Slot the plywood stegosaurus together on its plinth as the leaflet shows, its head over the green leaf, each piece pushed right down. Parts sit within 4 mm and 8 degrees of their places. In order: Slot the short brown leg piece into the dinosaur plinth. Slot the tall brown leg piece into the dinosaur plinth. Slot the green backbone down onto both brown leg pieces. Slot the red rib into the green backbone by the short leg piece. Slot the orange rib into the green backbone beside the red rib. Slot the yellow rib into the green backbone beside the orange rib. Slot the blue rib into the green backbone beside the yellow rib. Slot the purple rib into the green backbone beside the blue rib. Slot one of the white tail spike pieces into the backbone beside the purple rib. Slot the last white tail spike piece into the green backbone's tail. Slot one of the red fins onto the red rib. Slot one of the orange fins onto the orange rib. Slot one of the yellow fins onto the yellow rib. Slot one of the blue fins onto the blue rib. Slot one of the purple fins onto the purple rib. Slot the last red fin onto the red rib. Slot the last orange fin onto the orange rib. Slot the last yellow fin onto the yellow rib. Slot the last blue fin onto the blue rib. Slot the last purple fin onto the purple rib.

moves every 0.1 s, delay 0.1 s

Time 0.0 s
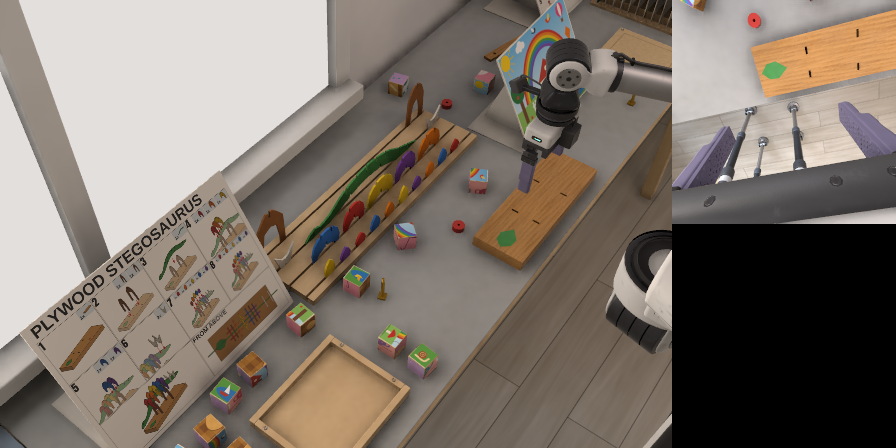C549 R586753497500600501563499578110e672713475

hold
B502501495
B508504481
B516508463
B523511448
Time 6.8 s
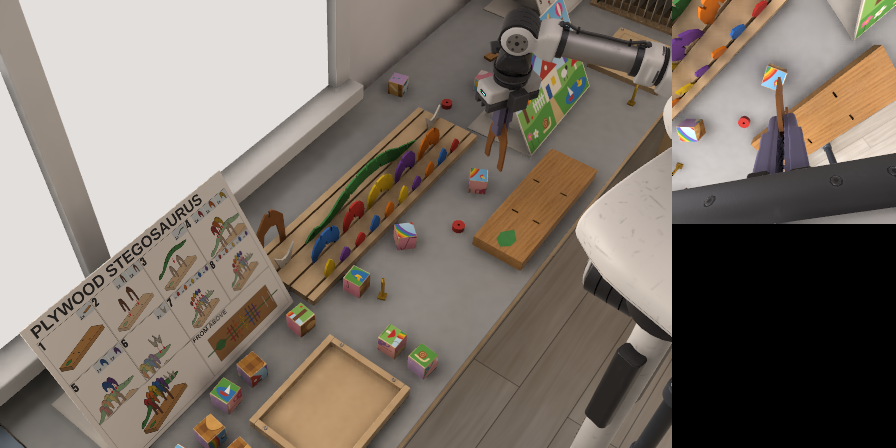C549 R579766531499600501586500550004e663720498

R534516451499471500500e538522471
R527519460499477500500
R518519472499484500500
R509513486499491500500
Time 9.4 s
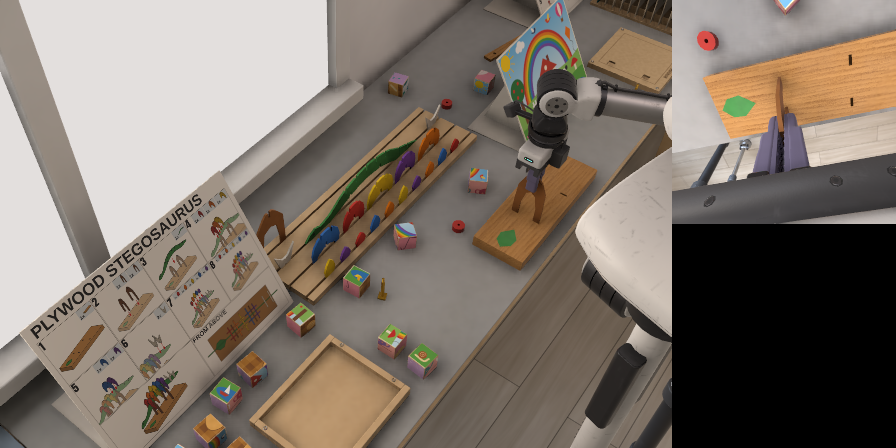C549 R590780512500600500563500578004e677733488

hold
R500503500
R501505500e502501498
R500500500500500500500
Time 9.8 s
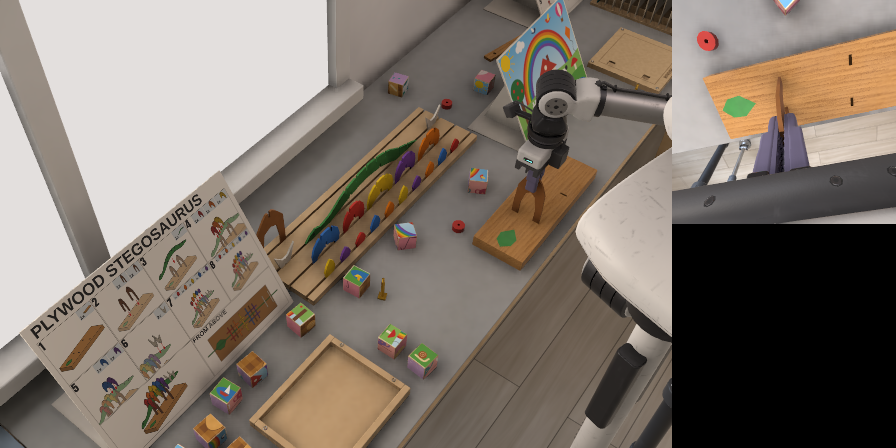C549 R590780512501600501563499578004e677732488

hold
hold
hold
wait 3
R501500500499500501500
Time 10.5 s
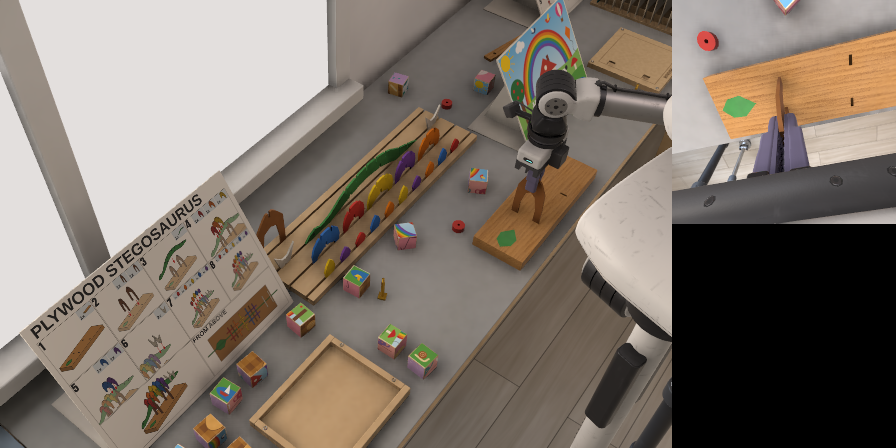C549 R590780512501600501563499578004e677732488

R501499499
hold
R500501500
R501501502
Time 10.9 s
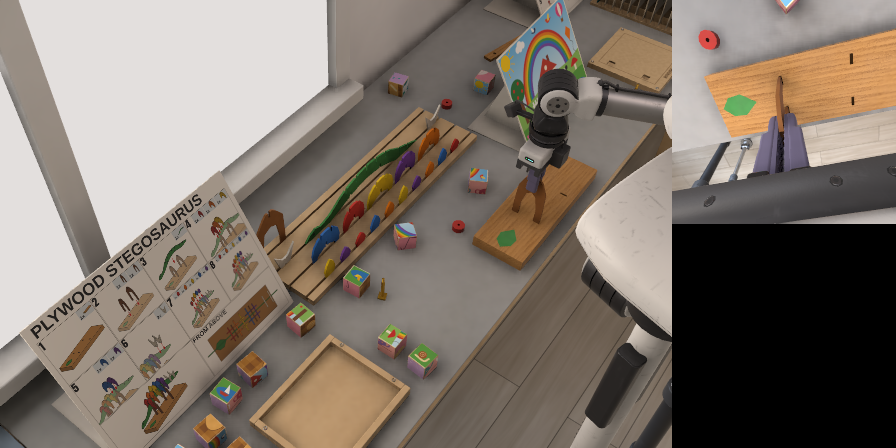C549 R590780512500600500563500578004e677732488

R501501502
R500501500
R499501498
R499501499
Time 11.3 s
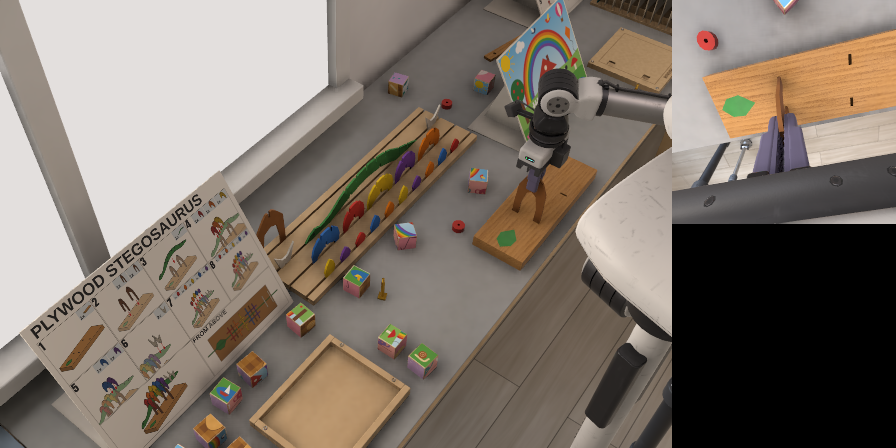C549 R591780512500600500563500578004e677732488

R501501502
R501501502
R500502500
R499504499
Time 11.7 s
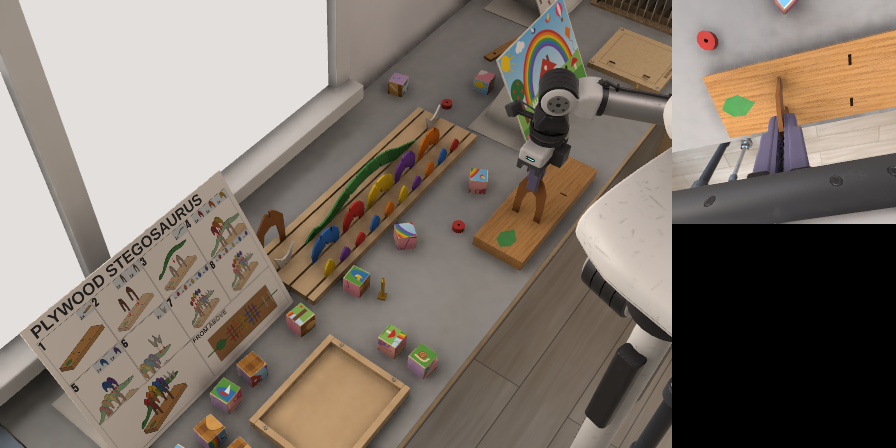C549 R591780513500600500563500578004e677733487

R499506499
R500500500
hold
hold
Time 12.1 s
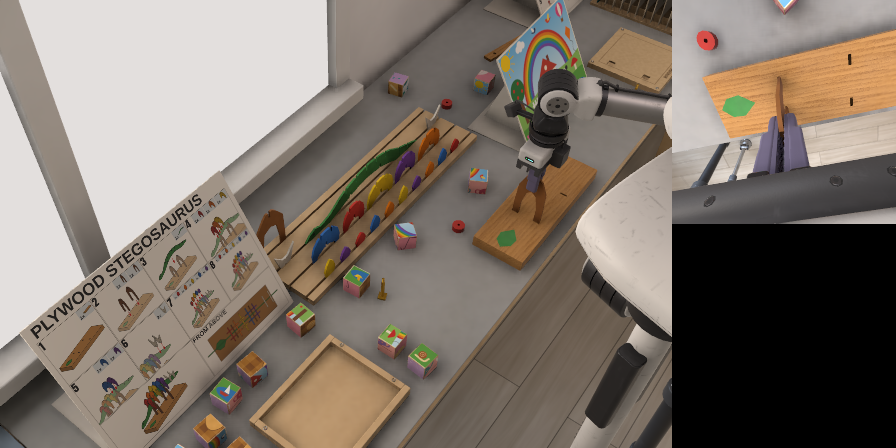C549 R591780513500600500563500578004e677733488

hold
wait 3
R499500500
R499499500501500500500
R499500499
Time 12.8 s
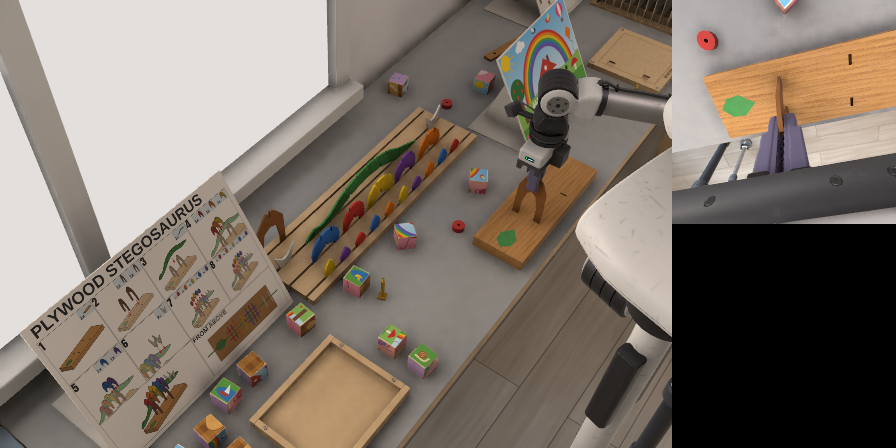C549 R590780512500600500563500578004e677733488

hold
R499501498
hold
R501501500
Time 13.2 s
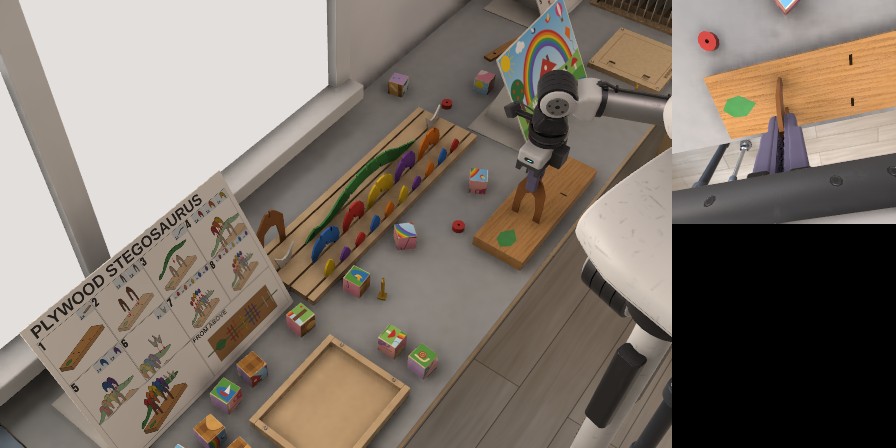C549 R590780512500600501563499578004e677732488

R502501501
R500501500
R497501499
R498500499
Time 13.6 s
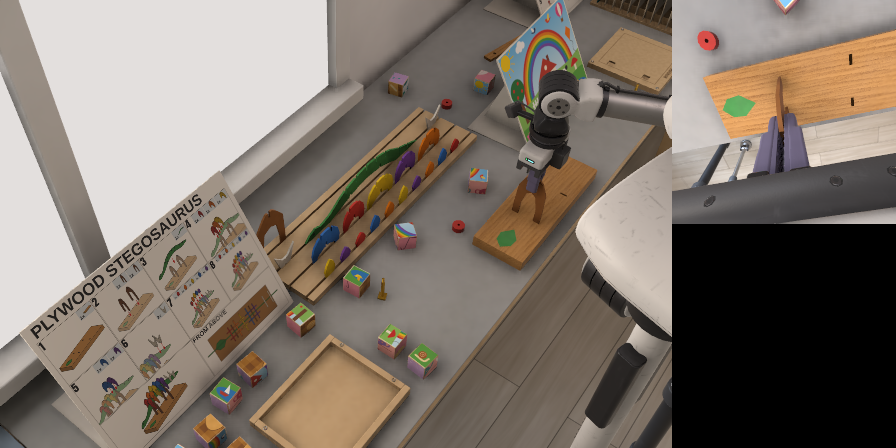C549 R590780512500600501563499578004e677733488

R500501500
R501503500
R500505500
R500506500
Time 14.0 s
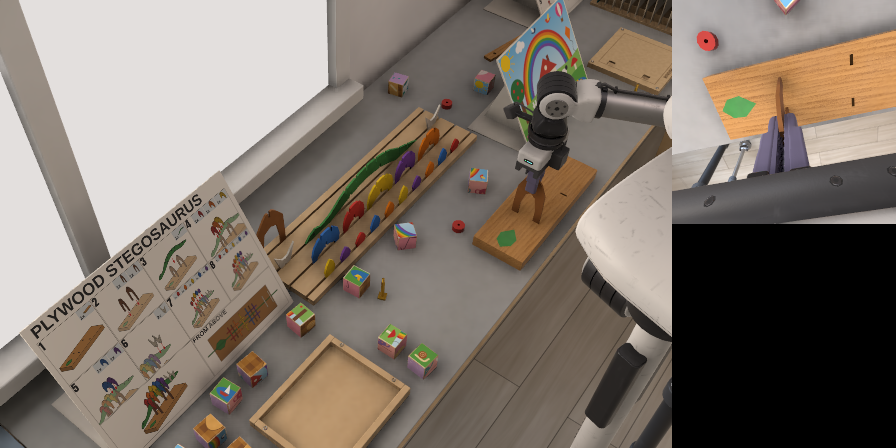C549 R590781512500600501563499578004e677733488

R500506500
R500505500
hold
hold
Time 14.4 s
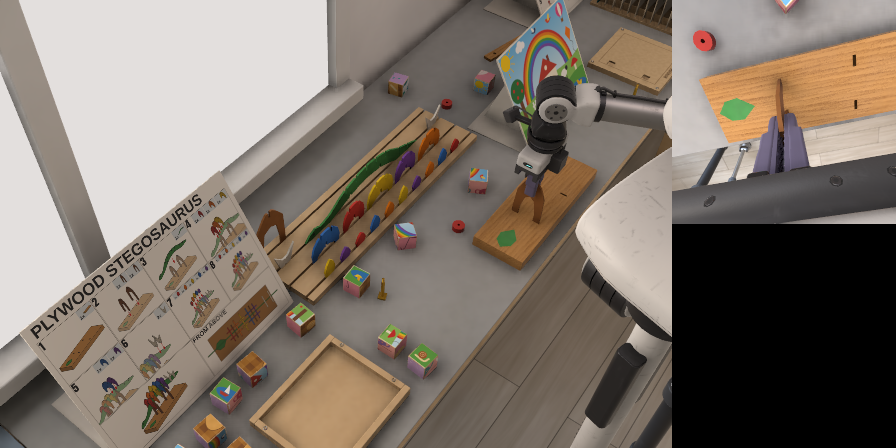C549 R590783512500600501563499578004e677734488

R500500500
hold
hold
hold
R500500500500500500514
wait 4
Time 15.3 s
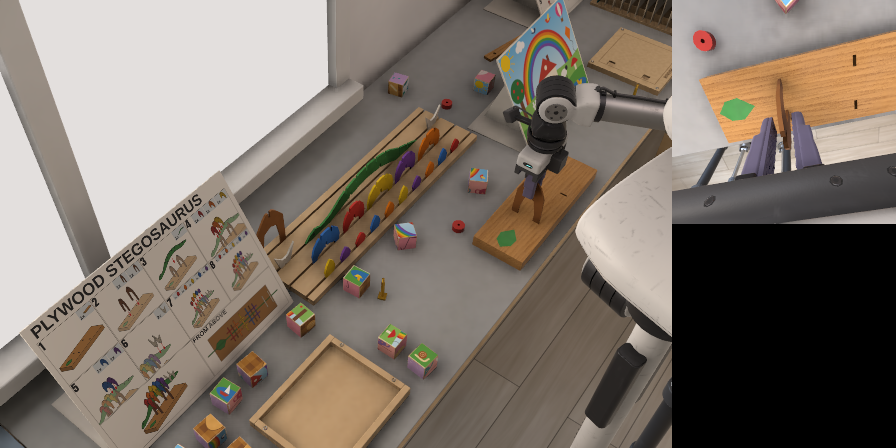C549 R590783512500600501563499578018e677734488

hold
R500496500
R500480500
R494466499500498500500
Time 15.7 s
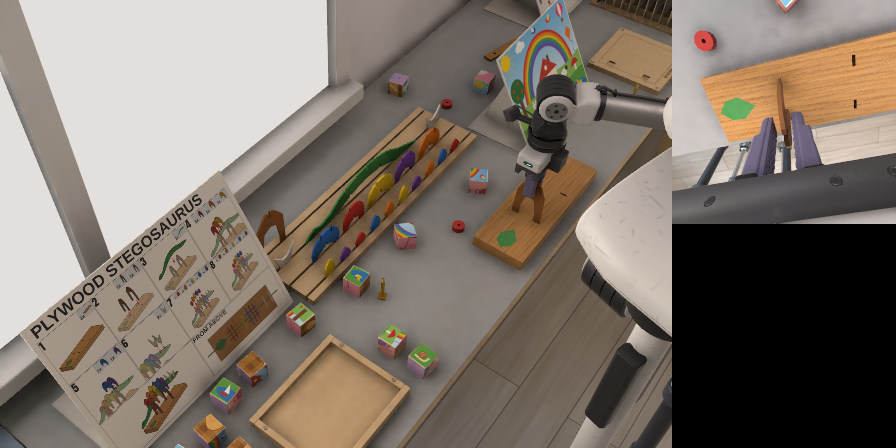C549 R590780512500600501563499578018e677733488

R474468496500491500500e478480520
R453479493500483500500e461481535
R441489491500479500500e450486542
R438494491500478500500e444490541
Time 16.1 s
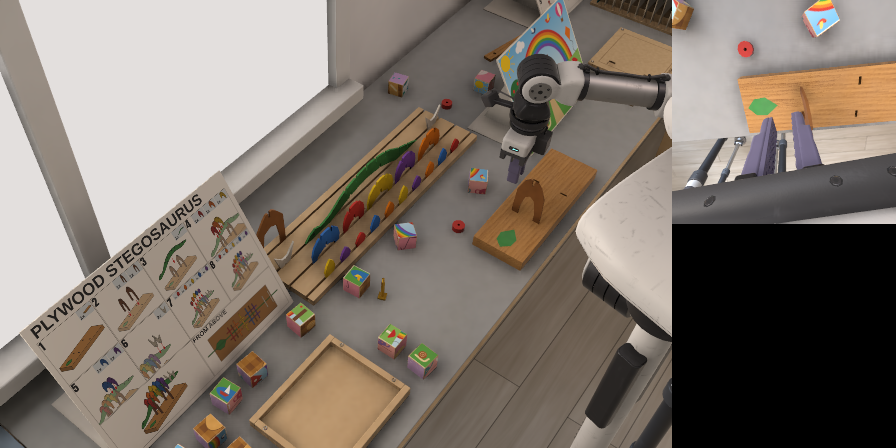C549 R573769510500600501545499589018e662725500

R437497490500478500500e440492537
R437499490500478500500e438495532
R437499490500478501500e436497526
R437499491500478501500e436499521
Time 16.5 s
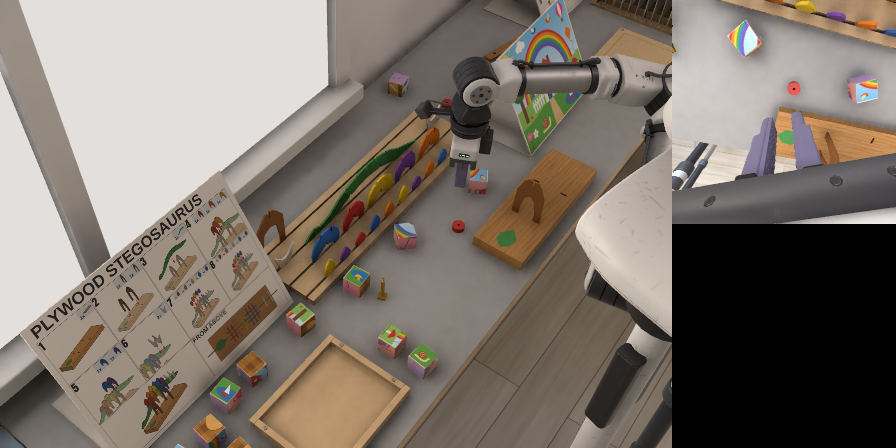C549 R546768505500600501514499599018e635723515

R437500491500477501500e435499515
R437500491500477500500e435500510
R437500491500478501500e435502505
R437501492500478501500e437503500
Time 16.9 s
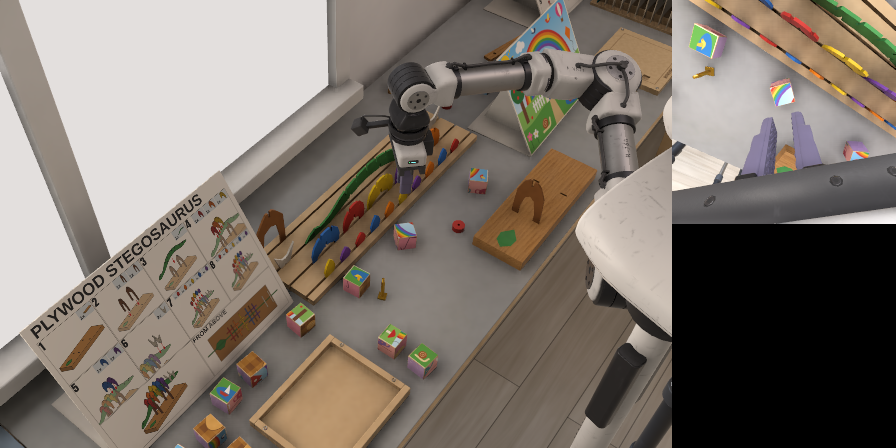C549 R519768501500600500480500598018e607722519

R437502492501478501500e437504495
R437502492501478501500e437504490
R437502491500478501500e439506486
R437503492500477501500e440506481
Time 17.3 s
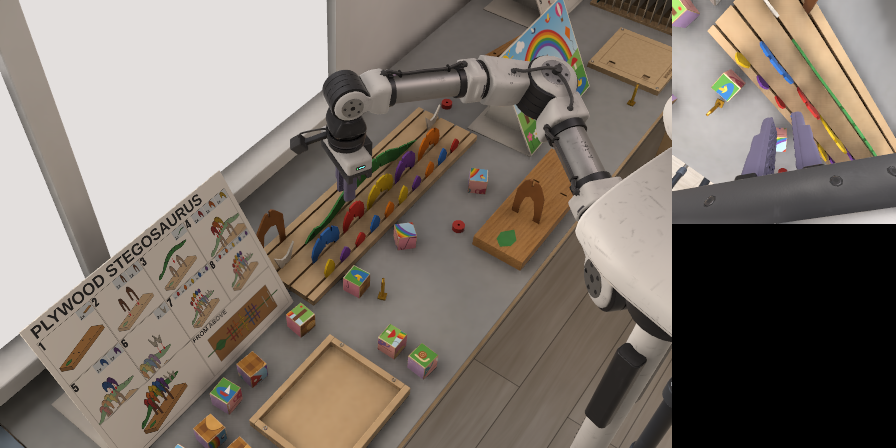C549 R492769497500600500450500586018e580724515

R437504492501477501500e441506476
R440504493501479501500e443505472
R450506494501483501500
R464507497501487501500
